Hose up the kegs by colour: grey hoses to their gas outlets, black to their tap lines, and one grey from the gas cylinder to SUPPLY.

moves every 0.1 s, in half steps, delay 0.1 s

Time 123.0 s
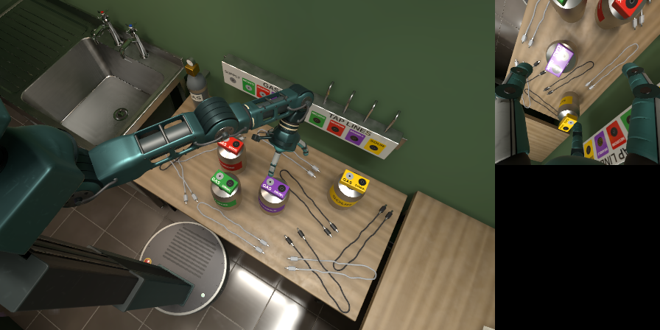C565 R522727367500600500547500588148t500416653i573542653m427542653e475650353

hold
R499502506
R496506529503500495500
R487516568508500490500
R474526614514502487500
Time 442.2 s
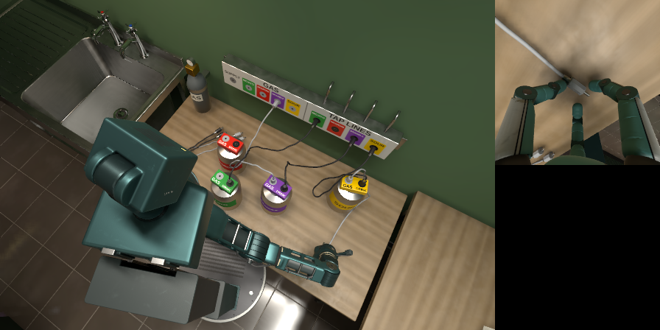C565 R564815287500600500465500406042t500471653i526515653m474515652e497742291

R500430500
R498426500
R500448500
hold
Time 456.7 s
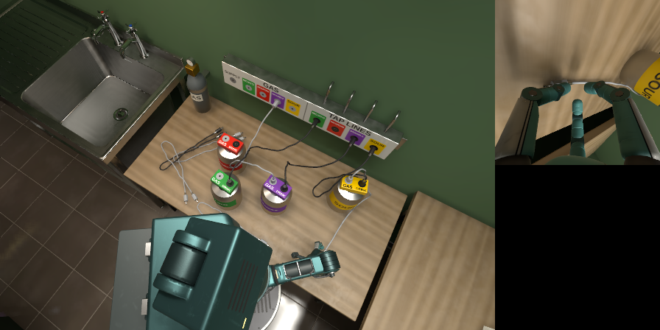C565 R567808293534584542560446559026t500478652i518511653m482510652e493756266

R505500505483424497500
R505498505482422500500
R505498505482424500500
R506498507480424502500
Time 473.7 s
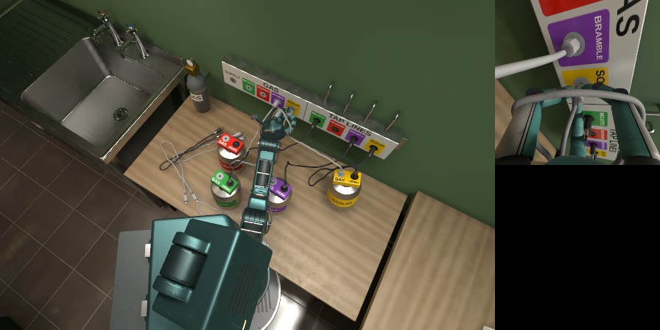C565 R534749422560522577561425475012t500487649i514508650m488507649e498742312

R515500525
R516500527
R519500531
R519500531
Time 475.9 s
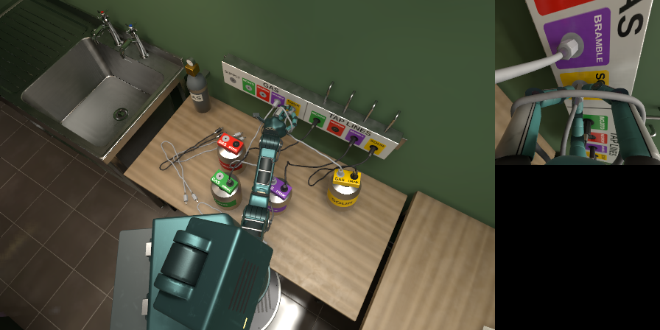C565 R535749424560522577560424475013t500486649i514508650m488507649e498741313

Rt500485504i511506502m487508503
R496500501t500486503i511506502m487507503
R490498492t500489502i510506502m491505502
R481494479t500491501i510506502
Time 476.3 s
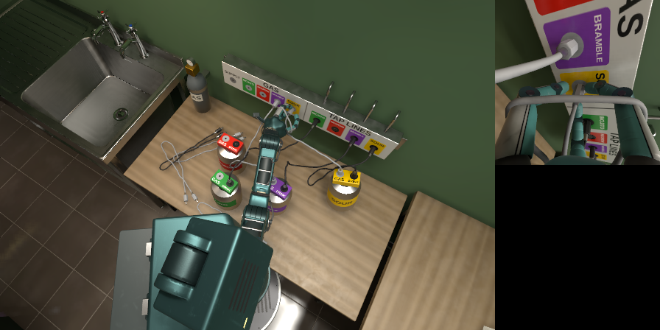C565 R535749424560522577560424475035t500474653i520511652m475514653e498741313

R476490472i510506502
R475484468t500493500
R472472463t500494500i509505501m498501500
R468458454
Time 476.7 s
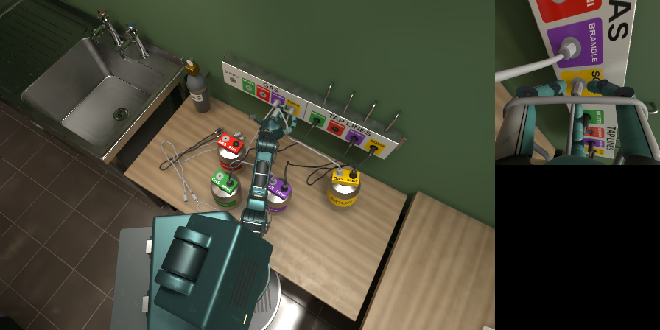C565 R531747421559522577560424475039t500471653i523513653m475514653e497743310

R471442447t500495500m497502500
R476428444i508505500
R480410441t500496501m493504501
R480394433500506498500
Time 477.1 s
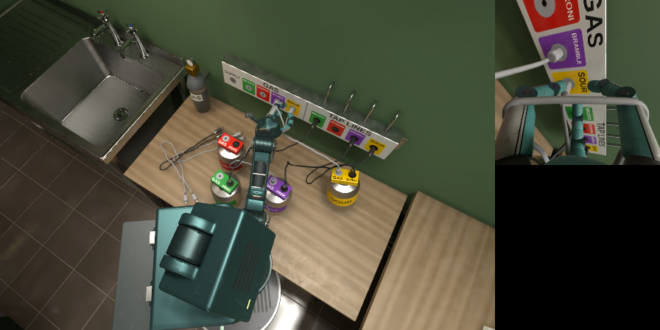C565 R528739419558522578561425475036t500472652i524514653m480511652e495744308

R481392426m490506501
R483402420t500496500m489506501
R484416411m488507501
Rt500497500
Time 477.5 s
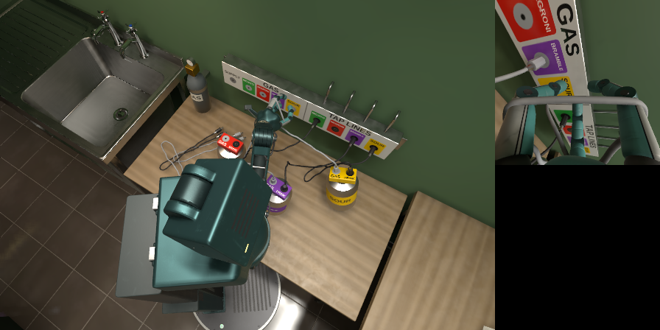C565 R528730421558521579561425475035t500472653i524514652m481511652e496745307

Rm487508501
hold
R490384433532500496500m489506501
R486388450527500494500t500497500
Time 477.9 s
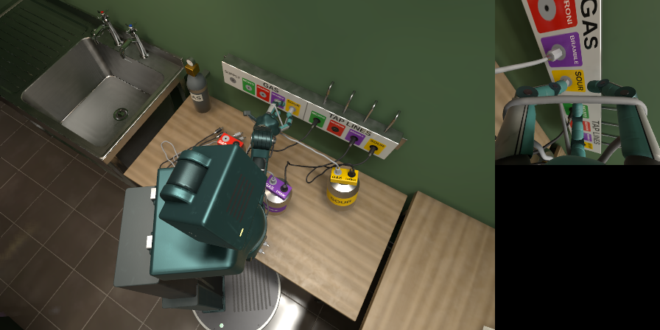C565 R527736417557528577562424481037t500472653i523513652m479512652e496747303

Rm487507502
hold
Rm487507501
Rm501499500
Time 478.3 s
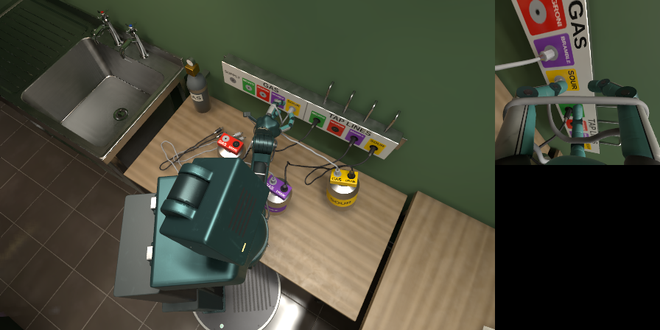C565 R526733413556524579562424480044t500473652i525514652m469518653e496748302

Rt500506498i492496497m514492496
Rt500517493i478487489m528484488
Rt500528486i471483480m536479479
Rt500522490i486492491m521488489
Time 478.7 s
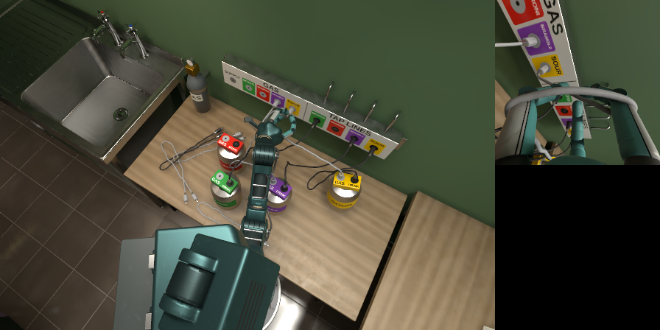C565 R528722407558517580561426472000t500489646i502501642m491505644e496743310

R476502533498500498500t500505500i499499502m505497500
R488492500t500500502i502501504m500500503
Rt500499502i504502504m498501502
Rt500500501i504502504m499501502
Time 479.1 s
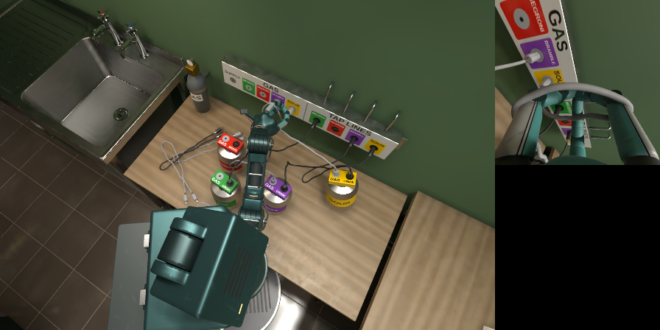C565 R525723411557518580560425474002t500489649i504502645m490506647e495743311

Rt500500501i504503504m498501502
Rt500499502i504503504m498501503
Ri504502503m498501502
Rm498501501
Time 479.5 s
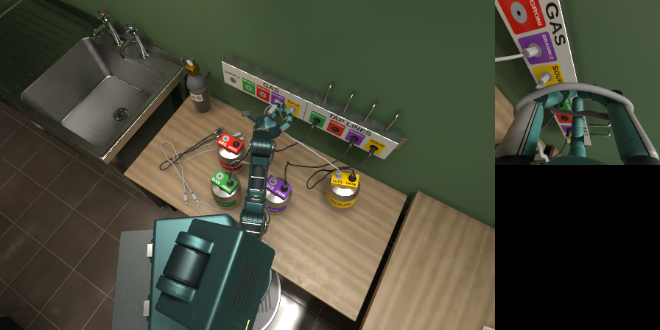C565 R526723411557518580560425474006t500489650i508504650m488507650e495743311

Rm499501501
Rt500499501i502501501
hold
hold
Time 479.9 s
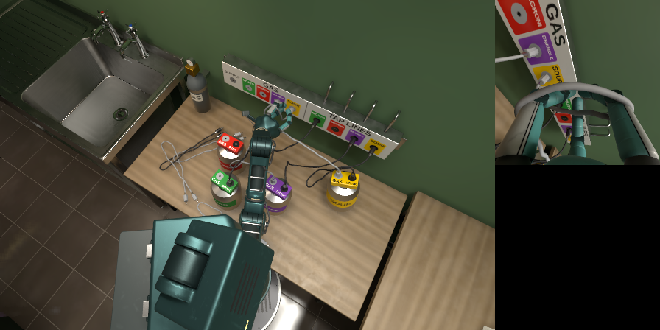C565 R526723410557518580560425473009t500488652i509505651m486508651e495743311

hold
hold
hold
hold
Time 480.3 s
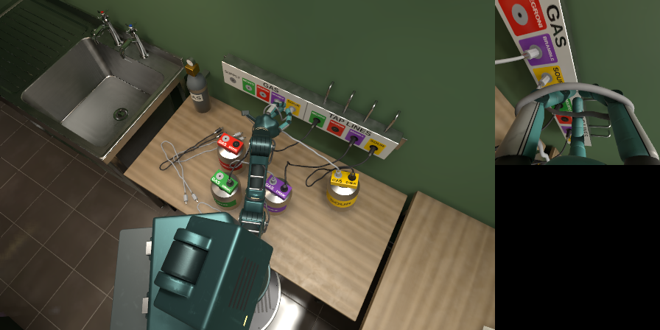C565 R525723411557518580560425474009t500488652i510506651m486508651e495743311

hold
hold
hold
hold
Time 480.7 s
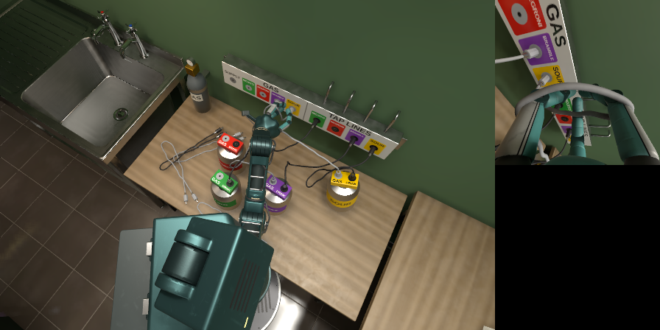C565 R526723411557518580560425474009t500488652i510506651m486508651e495743311

hold
R501496494502506500500t500498500i503501501m499501500
R508498490502512500500t500497501m499501501
R512500487500516502500t500490501i509505502m495503501
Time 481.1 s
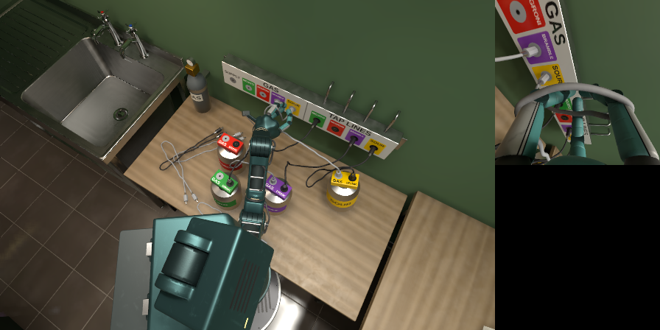C565 R526723410559518579560425472011t500487652i510506651m486508652e495743311

R512498487500516502500t500495501i505503501m499501501
R512498487502514500500t500490500i510506501m495503500
R514498487502514500500t500495500i506504500m499501500
R514500487502516500500t500492500i508505501m497501500
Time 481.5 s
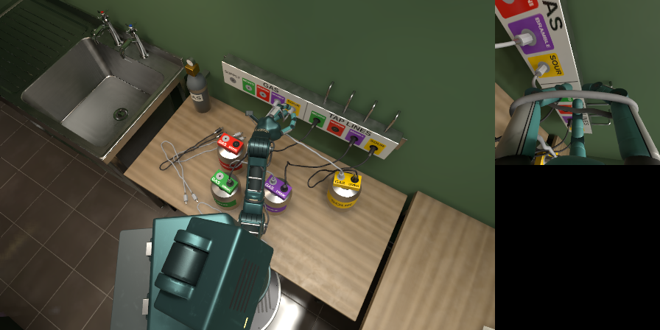C565 R530724407566518573557425466023t500480652i516509652m482510652e495743310

R514500487500516502500t500495501m499500500
R512500487500516502500t500495501
R514498487502516502500t500499501i503502501m501499500
R512498487502516500500t500507497i491495496m510494495
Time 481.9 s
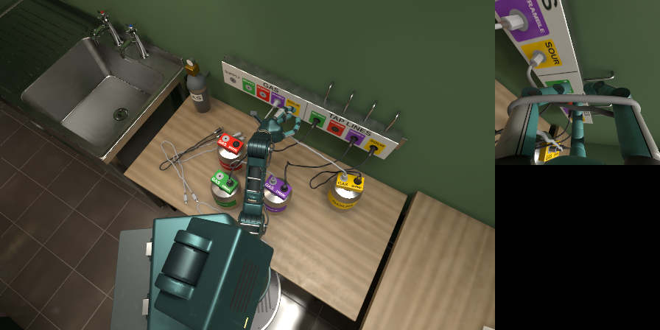C565 R534725404573518565554425461026t500479652i517510652m481511652e494744309

R512500487500516500500t500516492i479488488m522487487
R512500487500516502500t500524486i470483478m530482478
R512500489502514502500t500515492i481489486m520488486
R505498493t500506497i488493493m512493493
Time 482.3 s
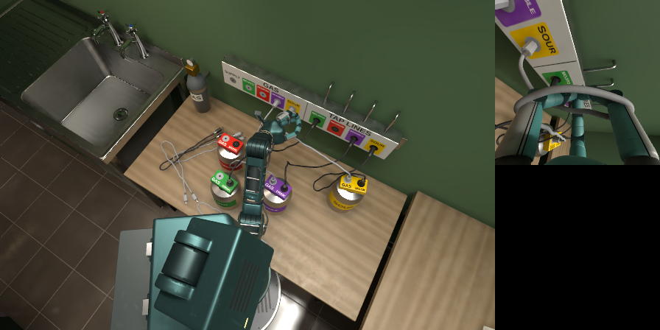C565 R538726401580518558550426455000t500493646i505503646m494503646e494744309

R498496498500504500500t500501500i494496498m506496498
Rt500499501i497498500m503499500
Rt500498502i499500501m501500501
R496494499t500497502i501500501m499500501
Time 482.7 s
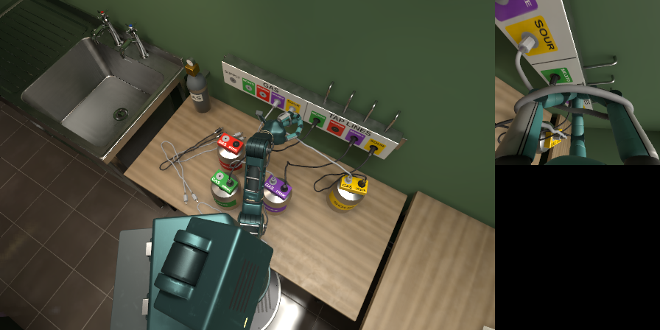C565 R539727401581518556548426454000t500491648i506503648m493504648e494744309

Ri502501501m499501501
Rt500498502m498501502
Rt500497502i503501502
Rm498501502
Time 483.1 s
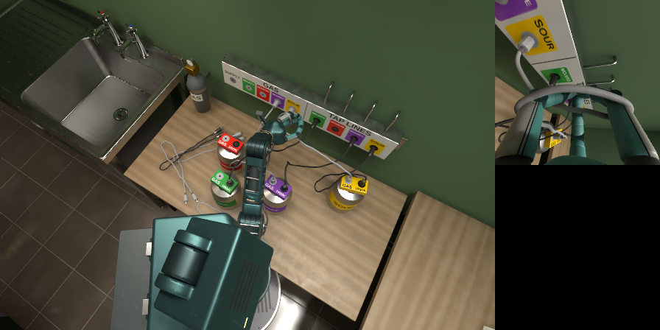C565 R539727400581518556548426454005t500488651i508505650m490506651e494744309

hold
R496494499500496502500t500497501i504502501m498501501
R494496499500492502500t500493502i507504502m495503501
R495496497498490500500t500491502i509505502m492504501
R495496495498490500500t500492501i509505502
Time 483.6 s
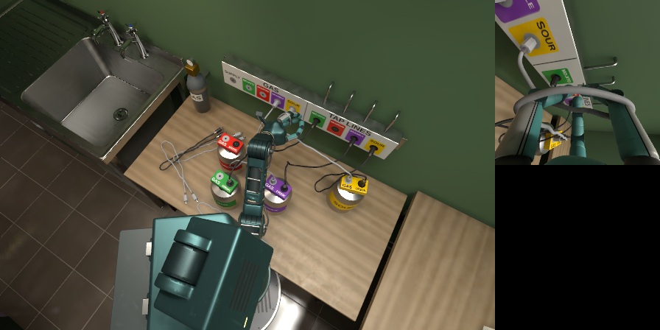C565 R539727401579519559551426456012t500485652i511507651m487508652e495744308

R495494495498490502500t500493500i508505501
R493494495498490502500t500493501i508505501
R495494495498488500500t500493501i509505501
R494494493498488500500t500492502i510506502
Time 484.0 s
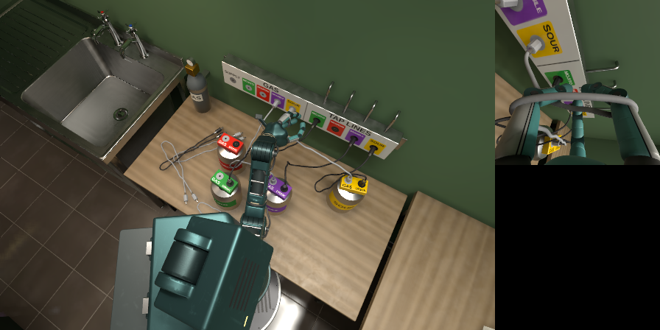C565 R538727400574521564554426461020t500482651i514508651m482510653e496745307

R494492493498490502500t500492502
R494492491498490502500t500492502i511506502
R496492491498488502500t500491502i512507502
R496492489498488500500
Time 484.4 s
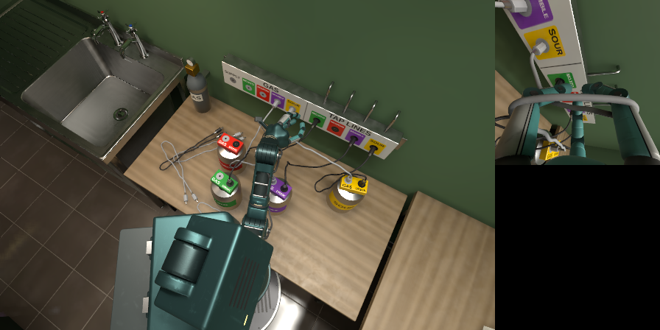C565 R538728400569522569558426466022t500481652i515509651m482511653e497745306

R496492489498488502500t500491502i513507503
R499496494500502500500i513508503
Rt500491502i514508503
hold
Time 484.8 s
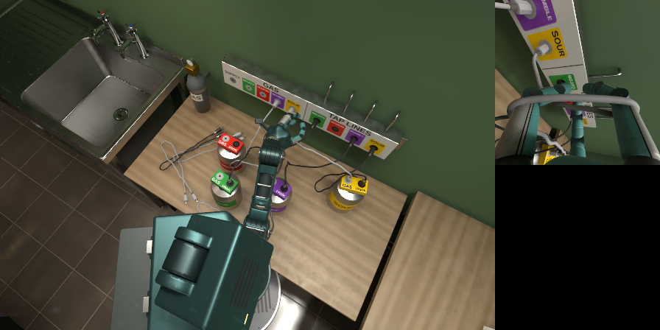C565 R538728400567522571559426468024t500480652i517510652m482511653e498746305

hold
Rt500490502i512507501
hold
Rt500497502i503502501m503498500
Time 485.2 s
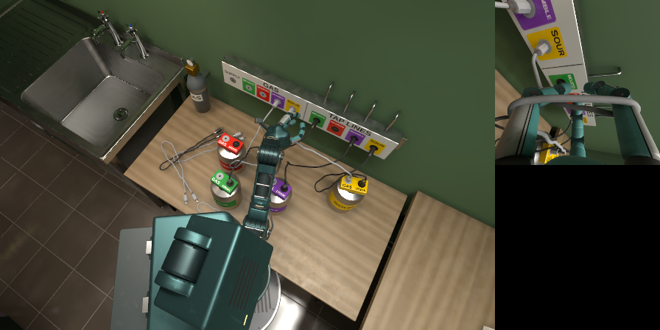C565 R538728400567522570559426468025t500480652i518510652m482511653e498746305

R497496496498496502500t500506497i492495496m510494495
R498500498497494505500t500525486i470483479m531482478
R500504498495494507500t500538472i458476458m542476458
R500506498496494509500t500531477i466480464m534481464
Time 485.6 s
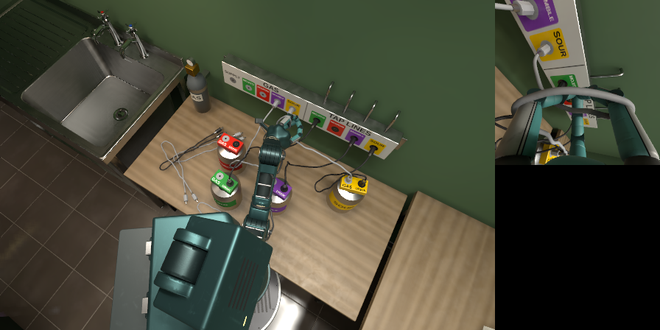C565 R538729400565525572561427470000t500492647i506503646m495503646e499746305

R500508500496492509500t500523483i470482470m530483471
R500508502493492507500t500520486i473484476m526485477
R498508502493492507500t500517488i475486479m524486480
R498508502494492509500t500516490i478487482m522487483
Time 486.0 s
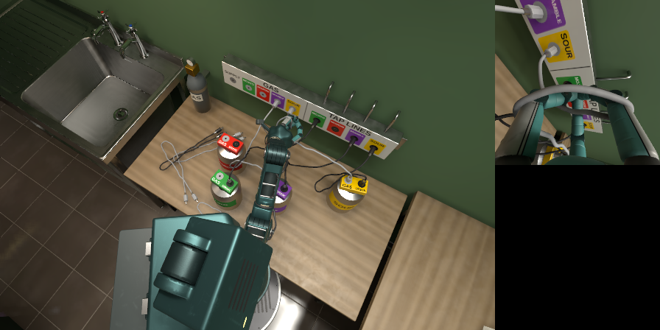C565 R538731401560531574566429476000t500493646i505503646m495503646e501745306

R498510500496490509500t500514492i480488484m520489485
R500510500496490511500t500512493i482489486m518490487
R498510500494490511500t500510494i484491489m515491490
R498506502494490511500t500508496i487493492m512493493
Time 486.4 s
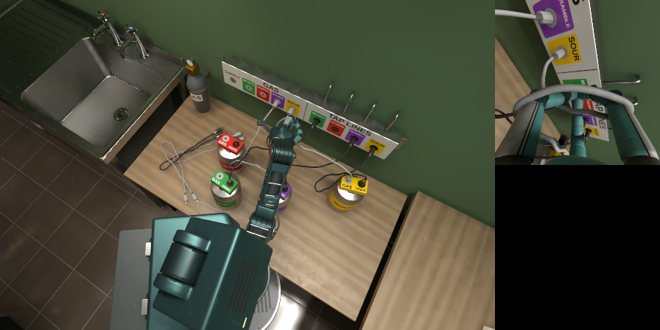C565 R537733401552537577573434483000t500493648i506503647m495503647e503744307

R498506500496488509500t500505498i490494495m509495495
R498506498496488509500t500503499i493496497m507496497
R497504496496488511500t500501500i496498499m504498499
R499502496496490511500t500500501i498499500m502499500
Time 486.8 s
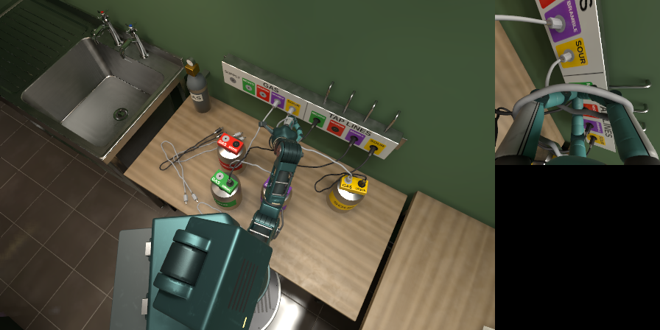C565 R536735401543543579578438492000t500491649i506504649m494504648e506743308

R499502496498490511500t500499501i499500500m500500501
R499500494499490513500i500500501m500500501
R498498492499490513500t500499501i501500501m499500501
R500496490499492513500
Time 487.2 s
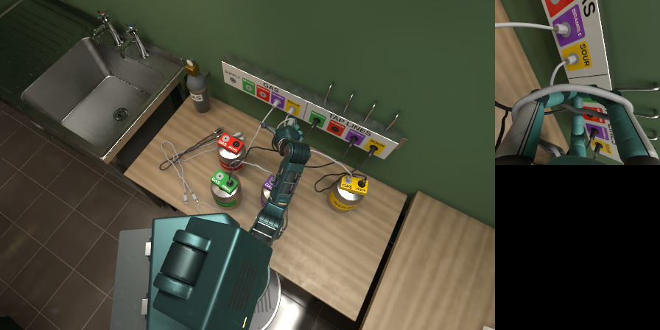C565 R536735400533548581583445499002t500490650i508504650m493504650e509742308

R500496488500494512500m499501501
R500494488500494512500i501500501
R501494487500494512500
R502494489500496510500
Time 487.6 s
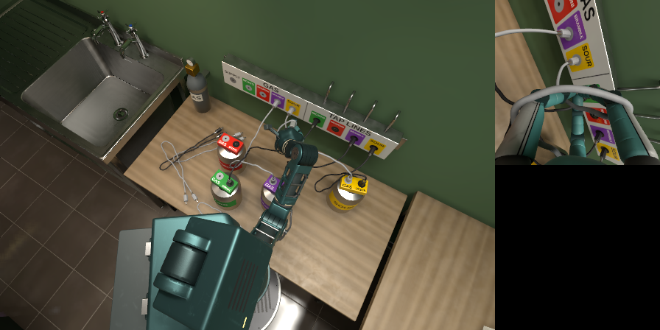C565 R535734398525550583588452503004t500489651i508505651m492505651e512741308

R501494487500498510500
R499492486502498508500
R501490484502498508500
R502490481502498508500
